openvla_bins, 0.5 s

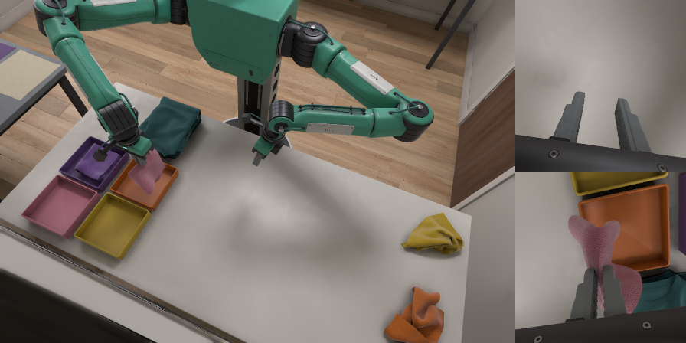R -363 -33 958, -4 50 87, -91 -38 18, 8. L 8 -44 1027, -28 52 80, 51 -63 59, 35. Base. Camera 1049, 4 -50 -86

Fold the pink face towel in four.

129 128 128 128 128 128 12 129 129 128 128 128 128 80 117 248 127
